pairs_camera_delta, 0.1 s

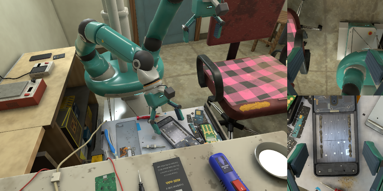R 89 103 596, 39 91 13, -84 41 -35, 87. L 198 -193 601, 9 74 66, -99 15 -4, 96. Camera 498, -9 -74 -66

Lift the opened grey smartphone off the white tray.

R: position x=+0 y=+4 z=+2 rotation rx=+0.0 ry=+0.1 rz=+0.0 | L: position x=+0 y=+0 z=+0
